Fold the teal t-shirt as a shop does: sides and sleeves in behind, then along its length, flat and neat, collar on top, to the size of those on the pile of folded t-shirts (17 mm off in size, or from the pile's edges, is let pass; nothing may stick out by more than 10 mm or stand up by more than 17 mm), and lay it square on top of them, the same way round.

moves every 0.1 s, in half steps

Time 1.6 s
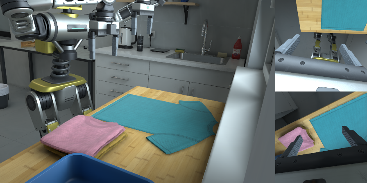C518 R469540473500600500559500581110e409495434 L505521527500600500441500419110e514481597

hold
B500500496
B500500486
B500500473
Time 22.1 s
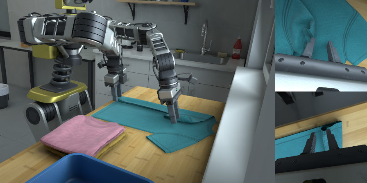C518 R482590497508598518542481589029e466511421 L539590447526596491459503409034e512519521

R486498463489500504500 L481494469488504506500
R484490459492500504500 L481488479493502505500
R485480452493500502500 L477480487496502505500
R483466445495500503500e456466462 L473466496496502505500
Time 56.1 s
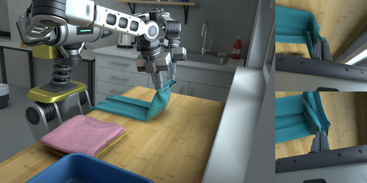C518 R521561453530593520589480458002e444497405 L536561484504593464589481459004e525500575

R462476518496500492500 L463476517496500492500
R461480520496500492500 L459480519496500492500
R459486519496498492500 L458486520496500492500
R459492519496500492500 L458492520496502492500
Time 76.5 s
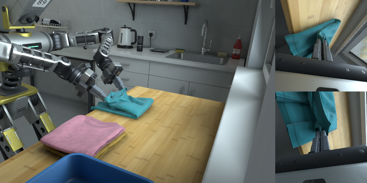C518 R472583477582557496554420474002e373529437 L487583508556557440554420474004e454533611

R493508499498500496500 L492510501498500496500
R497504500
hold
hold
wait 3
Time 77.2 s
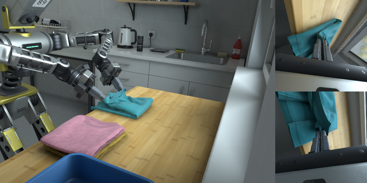C518 R471584477583556496553419475002e372530436 L486584508557556439553419475004e455534611

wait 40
R497504500 L498502499
R494506501e498500499 L498506499
R493506499498500499500e498500499 L498508499
R493506499e497502497 L500508500
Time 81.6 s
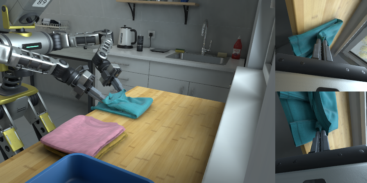C518 R470585477583555495553419476002e372530436 L486585508557556439553419475004e455535611

R493508499 L500508500498500499500
R493508499 L498508499
R493506499500500497500 L498506499
R494504498 L498504499500500497500
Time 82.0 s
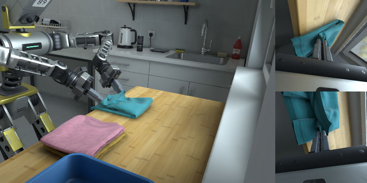C518 R468587477584555495552418476002e371532435 L486587508557555439553419476004e455536611

L500502500
R499500502
hold
R500500500
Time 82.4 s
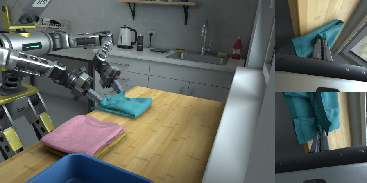C518 R468587477584554495552418476002e371532435 L486587508557554439552418476004e455537611

hold
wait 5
R500500500500502500514 L500500500500500500512
hold
R499500502 L499500502
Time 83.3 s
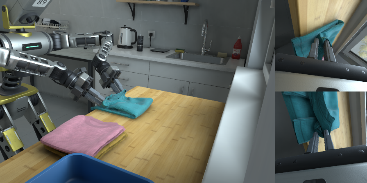C518 R468587476584554495552418475016e371532435 L486587508557554439552418476016e455537611

hold
hold
hold
hold
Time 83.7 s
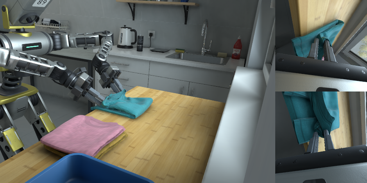C518 R468587477584554495552418475016e371532435 L486587508557554439552418476016e455537611

R497500500 L497500500
R493500502 L492500504
R488500506 L487500507e498490506
R482500509 L480500509e498492509
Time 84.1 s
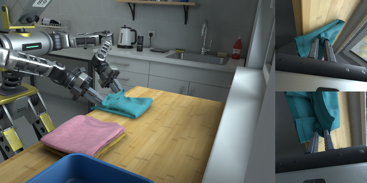C518 R466587477584554495552418475016e370533434 L484587509557554439552418476016e455536611

R476498511 L474496513
R470496512 L469496516
R469498513 L466498517
R470496515 L466496517
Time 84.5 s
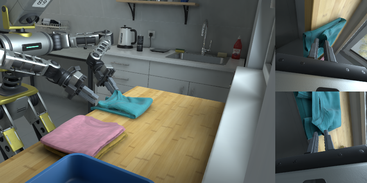C518 R460586480584554495552418475016e368533433 L477587512558554439552418476016e454536614

R470494512502498501500e488490498 L469492516500500503500
R472492513 L469490516500502503500
R473490512503496503500 L471490517499502504500
R476488511503496503500 L475490516499502504500
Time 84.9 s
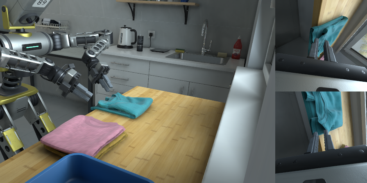C518 R454585483583555497553419475016e364531432 L471585516556555438553419475016e453536618

R477488510503498503500 L476490511500504503500
R484492507503498503500 L482492509500502503500e495484509
Le497488503
hold
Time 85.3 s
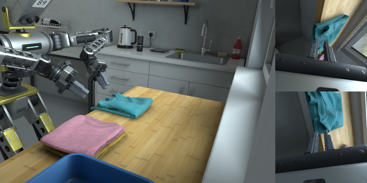C518 R450583484583556499554420474016e362530431 L467583518554556437554420475016e452533620

L500502500
hold
R502502501500498500512 L501500498500502500512
R504502501500496497500 L504500498497506500500
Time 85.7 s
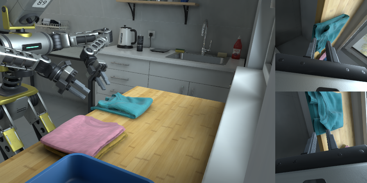C518 R451583484583556500555420475028e362530431 L467583517553556436554420474028e452534620

R509500502502494494500 L508502496493508499500
R513500503505490491500 L511504496490510497500
R519504502506490489500 L515504494490510497500
R520506503505490491500 L518506494490510497500
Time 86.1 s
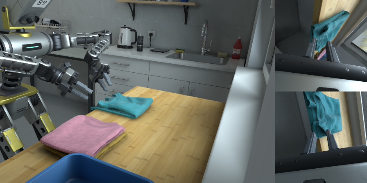C518 R454584485586551508551417476028e360534430 L470584516549551429551417476028e452537624

R523508503503492493500 L520508491493508497500
R525508504501494496500 L519512489
R525510504 L517512485500502500500
R523512503e521502506 L512512482
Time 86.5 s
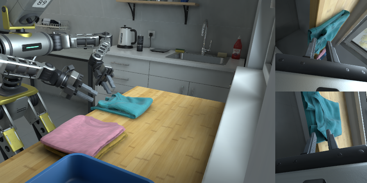C518 R459586486587548511550416477028e363537430 L474586514547549426549416477028e452540624

R519512502e519502508 L508512481
R514510501e513502506 L507508485
R509506502 L503506493
R503500500
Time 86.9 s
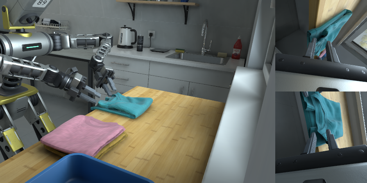C518 R462587486587548511550416477028e366537432 L475588511547549426549416477028e453541621

L500500500
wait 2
R504502501 L503502497
R510506503 L506504492
R512506504 L508504491
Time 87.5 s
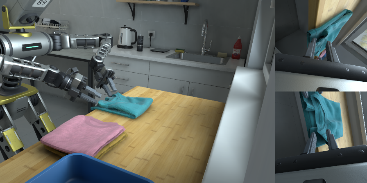C518 R463588486587548511550416477028e367537432 L476588510547549427549416477028e453541620

R512502504 L506502489
R512500504 L506498489
R512500502 L508496491
R507500501
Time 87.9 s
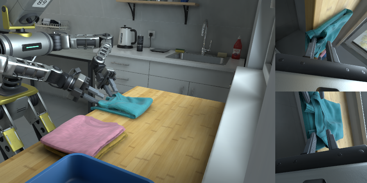C518 R466588487587548511550416477028e369538433 L477588508547549427549416477028e454541618

L501498498
hold
hold
R500500500500500500472 L500500500500500500472
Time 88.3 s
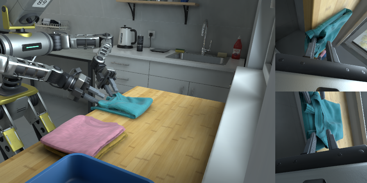C518 R466588487587548511550416477028e370538433 L477588508547549427549416477025e454541617

hold
hold
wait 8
R500496500 L500496500
R500492500 L500492500
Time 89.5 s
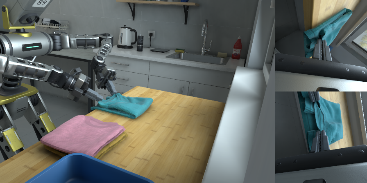C518 R466588487587548511550416477002e370537433 L477588508547549427550416476002e454541617

R498486499 L499486502
R496484499 L497484500
R494482501 L496484502
R494484501 L493484502e499486502
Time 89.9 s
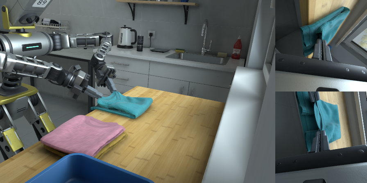C518 R465585487587548511550416477002e368535433 L477585508547549427549416476002e454539618

R493486499 L492486504e498486509
R490490500 L488490506e498494506
R486496502 L487496507e498498506
R483498502 L485498506e499498504
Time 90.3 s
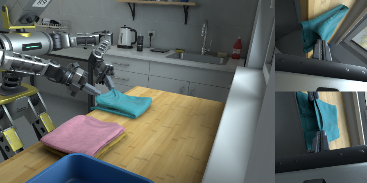C518 R463582487587548511550416477002e367534432 L474582509547549427549416477002e453537619

R483502502 L482504506
R485506503 L485506506
R489512504 L489510504
R493514502 L492514501
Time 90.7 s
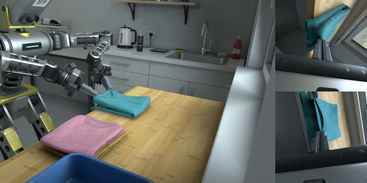C518 R460584488587548511550416477002e365535431 L471584510547549427549416476002e453538620

R496518499 L494518501
R497518500 L496518502
R497518500 L499518502
R499518502 L500518500
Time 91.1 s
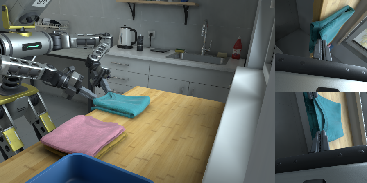C518 R459588488587548511550416477002e365538431 L470588511547549427550416476002e453541620

R500514500 L500514500
R500510500 L500510500
hold
L500500500
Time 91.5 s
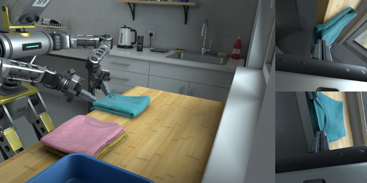C518 R459590488587548511550416477002e365540431 L470590511547549426549416476002e454543620

hold
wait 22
R494502501500500500513 L496502505500500500513
R489504501 L491504508
R480502502500502503500 L487502513502498501500
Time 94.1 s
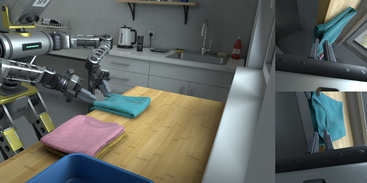C518 R458590488587548511550416477015e365540431 L469590511547549427549416476015e453543621

R476498501499504504500 L483498517503496503500
R474496500499504504500 L482494519505496504500e497486507
R477494500499504507500 L482494516505496504500e497484503
R482494501499504507500 L486496512505496504500e499488502
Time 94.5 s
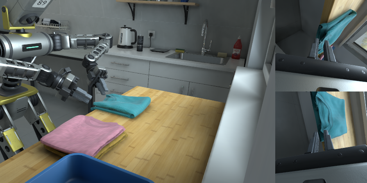C518 R452589488585552509552418476015e362539430 L465589515548552429552418476015e453541622

R487494500 L491496508e499490502
L496498505
R498500499
hold
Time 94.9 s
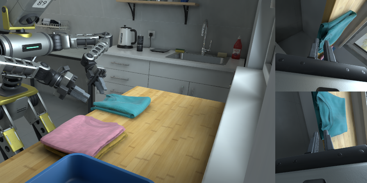C518 R451589488584553508553419476015e362538430 L464589516548553430553419475015e453540623

hold
R499500494500502503540 L503500503502498501540
R502500488500504503540 L506500505503496500540
R505500484497504503540 L512498504504496501540
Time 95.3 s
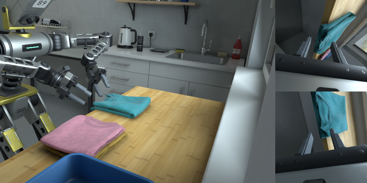C518 R451589487584554506554420475057e361537430 L465589517549554432554420475055e453540622

R510500485497504503532 L516500503504496501525
R514502488499504504500 L518502497
R518506491 L516506493502498501500
R519508492 L516508490503498503500
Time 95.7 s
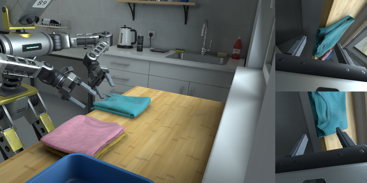C518 R454590484583556504555421474080e363536430 L469590516550556434555421474080e453539621

R518510494499502502500 L516508490
R512508497 L513506493
R510504498 L508506496
Re503492500
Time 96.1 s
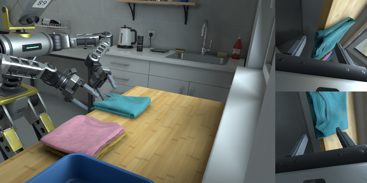C518 R457591483582557503556421474080e365537431 L472591515550557435555421474080e453539619

R500500500502500501500
hold
R500502500500500500500
hold
hold
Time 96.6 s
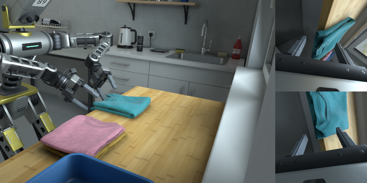C518 R457591483582557503556421474080e365536431 L471591515550557435556421474080e454539619

R504500498 L504500495
R510502498 L509502492
R515504497 L513502490
R517504495 L516502490
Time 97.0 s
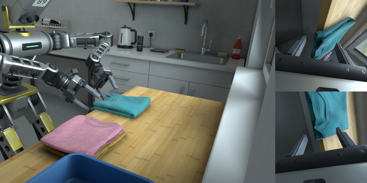C518 R459591483582557503556421474080e367536432 L473591513550557435555421474080e454539618

R518502494 L516504490
R519502495 L516504487
R519504495 L516504487
R518504494 L516504490
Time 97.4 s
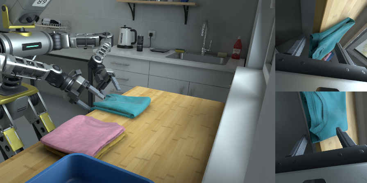C518 R463592482582557503556421474080e369537433 L477592511550557435556421474080e455539615

R514504496 L513502493
R510502498 L508502493
hold
L501500498
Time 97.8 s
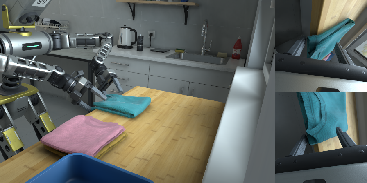C518 R465593481582557503556421474080e370537433 L479593509550557435556421474080e455540614

R500500500
hold
R500500500500500500488 L500500500500500500488
R500494500 L500496500
R500490500 L499490502
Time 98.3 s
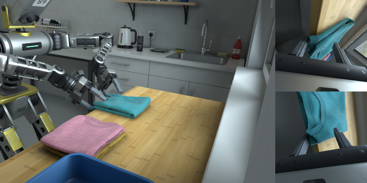C518 R465592481582557503556421474068e370537433 L479592509550557435555421474068e455539614

R500484500 L499484502
R499482502 L500482500
R499484502 L500484500
R500490500 L500490500
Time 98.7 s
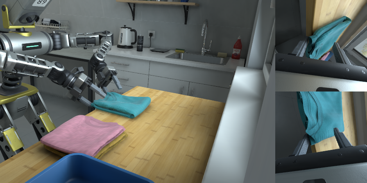C518 R465588481582557503556421474068e369535433 L479588509550557435556421474068e454537614

L500494500
R500498500 L500498500
hold
hold
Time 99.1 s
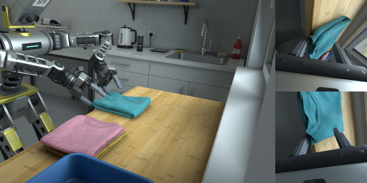C518 R465588481582557503556421474068e369534433 L479588509550557435556421474068e454537615

R500502500500500500480e502492504 L500502500500500500480
R498504499e500494503 L499504502e500494497
Le499490494
hold
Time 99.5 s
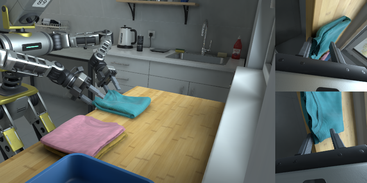C518 R465588481582557503556421474048e369533434 L478588510550557435555421474048e454536614

R500502500 L500502500
hold
hold
hold
R499504502500500500480 L497504500500500500480
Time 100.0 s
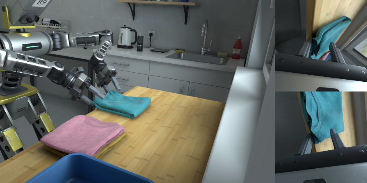C518 R465589481582557503556421474048e369533434 L478588510550557435555421474047e454536614

R496506502 L496508502
hold
R500502500
hold
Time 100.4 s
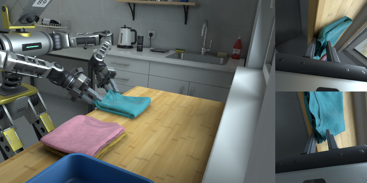C518 R464590481582557503556421474028e369534433 L478589510550557435555421474028e454537614

R500500500
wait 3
R496504502500500500490 L496504502500500500490
R495508503500500500490 L493508502500500500490
R496508502500500500491 L496508502500500500490
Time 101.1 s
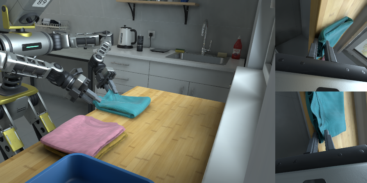C518 R464590482582557503556421474018e369535433 L477590510550557435556421474018e454537615

R499504502500500500491 L500502500500500500491
R500500500500500500495 L500500500500500500493
R500500500500500500495 L500500500500500500495
hold
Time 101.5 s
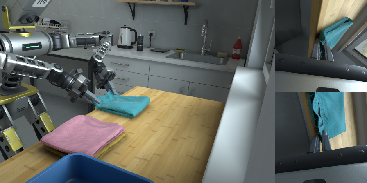C518 R464591482582557503556421474007e369535433 L477591510550557435555421474008e454538615

hold
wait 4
R500492500500500503500 L500492500502500504500
R503480500502500504500 L501482498
R506470499502500507500 L504470498503500505500
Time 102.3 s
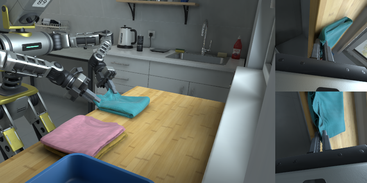C518 R464589482581558503557422474007e369533433 L477589510549558435557422474008e454536615

R507464498504500508500 L507464498504500508500
R508462496505500509500 L510462498505500509500
R508462496506500512500 L510462498507500511500
R510462498506500512500e502456514 L507462498506500512500
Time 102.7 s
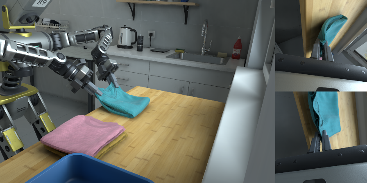C518 R466581481577564505562427471007e369525435 L479581509545564438562427471008e453528614

R508462499507500511500e500458516 L507462498506500512500
R507462498506500512500 L510464498506500512500
R507464501506502512500 L510464498506500512500
R509464502506502512500 L510464500506502512500e492474494
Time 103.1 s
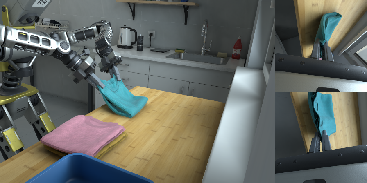C518 R467572481571570508568434468007e369517439 L481572509539570440568434468008e452522613

R508464499507502513500 L510462500507502513500
R509462502509502515500 L510462500509502515500
R509464502507502516500 L510464500507502516500
R509464502507502516500 L512466502507502516500
